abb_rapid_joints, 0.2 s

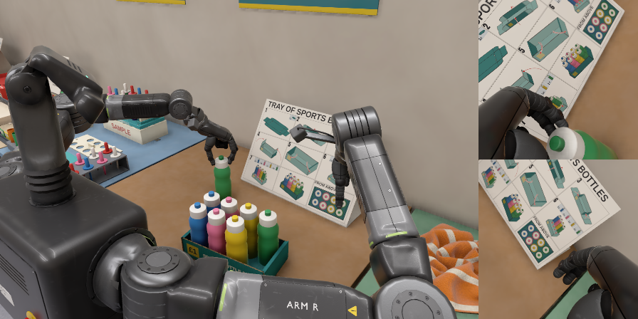R joints 86 63 -52 107 81 -85 21, 492 -293 241, 0 0 -100, 94 34 0, 73, tips 15 3 125, 24 91 126, 6 91 125, -10 40 66, -21 39 60. L joints 106 41 -99 89 92 -52 11, 587 141 144, 0 0 -100, -79 61 0, 34, tips 15 -20 124, 24 -70 125, 7 -69 125, -10 -40 60, -21 -40 55. Torso joints 241. Base. Camera -174 -550 699, 68 56 -48, 61 -79 -4
T_ROB_R: MoveAbsJ [85.8,63.5,-51.6,107.4,81.1,-85.5,20.8], vmax, fine, tool0;
T_ROB_R: g_MoveTo 73.1;
T_ROB_R: Set_thumb [15.0,2.6,124.6];
T_ROB_R: Set_index [23.7,90.7,125.6];
T_ROB_R: Set_middle [6.3,90.6,125.4];
T_ROB_R: Set_ring [-9.7,40.0,65.8];
T_ROB_R: Set_little [-20.9,38.8,59.6];
T_ROB_L: MoveAbsJ [105.9,41.3,-98.9,88.5,91.7,-51.9,11.2], vmax, fine, tool0;
T_ROB_L: g_MoveTo 34.2;
T_ROB_L: Set_thumb [15.1,-20.4,124.2];
T_ROB_L: Set_index [24.4,-69.7,125.2];
T_ROB_L: Set_middle [6.6,-69.4,125.1];
T_ROB_L: Set_ring [-9.8,-40.1,60.4];
T_ROB_L: Set_little [-20.8,-39.8,55.2];
Set_torso [241.2];
Set_base [0.0,0.0,0.0];

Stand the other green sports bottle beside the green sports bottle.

T_ROB_R: MoveAbsJ [85.5,63.6,-51.6,107.5,81.1,-85.2,20.8], vmax, fine, tool0;
T_ROB_R: g_MoveTo 72.7;
T_ROB_R: Set_thumb [15.1,3.6,124.5];
T_ROB_R: Set_index [23.7,90.9,125.6];
T_ROB_R: Set_middle [6.5,90.3,125.4];
T_ROB_R: Set_ring [-9.7,39.9,65.7];
T_ROB_R: Set_little [-21.4,38.9,59.0];
T_ROB_L: MoveAbsJ [107.9,40.9,-99.0,88.6,93.2,-53.3,11.3], vmax, fine, tool0;
T_ROB_L: g_MoveTo 19.2;
T_ROB_L: Set_thumb [17.1,-45.4,117.2];
T_ROB_L: Set_index [22.4,-57.7,122.2];
T_ROB_L: Set_middle [5.6,-55.4,120.1];
T_ROB_L: Set_ring [-9.8,-40.1,58.2];
T_ROB_L: Set_little [-20.9,-39.6,54.0];
Set_torso [242.8];
Set_base [-0.1,-0.1,0.0];
